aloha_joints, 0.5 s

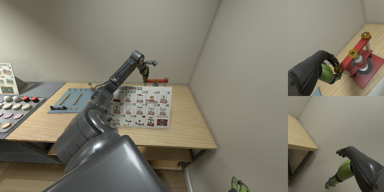R joints 26 47 -90 129 -47 -86 96, 368 -134 72, 58 0 -81, 81 -2 58, 96, tips 15 -12 123, 21 106 124, 4 106 125, -13 107 122, -28 104 102. L joints 29 60 2 88 41 -86 26, 489 569 237, -1 -1 -100, -84 -54 1, 25, tips 15 -27 124, 24 -67 125, 6 -67 125, -10 -40 64, -22 -39 58. Torso joints 452. Base. Head 51 43. Camera 73 67 647, 46 57 -68, 78 -63 0
[0.498, 1.046, 0.033, 1.536, 0.719, -1.509, 0.453, 0.26, 0.015, -0.027, 0.124, 0.024, -0.067, 0.125, 0.006, -0.067, 0.125, -0.010, -0.040, 0.064, -0.022, -0.039, 0.058, 0.461, 0.814, -1.575, 2.253, -0.815, -1.493, 1.680, 1.00, 0.015, -0.012, 0.123, 0.021, 0.106, 0.124, 0.004, 0.106, 0.125, -0.013, 0.107, 0.122, -0.028, 0.104, 0.102, 0.452, 0.000, 0.000, 0.000, 0.895, 0.742]

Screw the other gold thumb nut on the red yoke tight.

[0.472, 1.083, 0.075, 1.458, 0.946, -1.413, 0.094, 0.06, 0.017, -0.044, 0.120, 0.023, -0.058, 0.123, 0.006, -0.060, 0.123, -0.010, -0.040, 0.063, -0.021, -0.040, 0.057, 0.460, 0.813, -1.575, 2.254, -0.815, -1.494, 1.679, 1.00, 0.015, -0.012, 0.123, 0.021, 0.106, 0.124, 0.004, 0.106, 0.125, -0.013, 0.107, 0.122, -0.028, 0.104, 0.102, 0.452, 0.000, 0.000, 0.000, 0.892, 0.741]
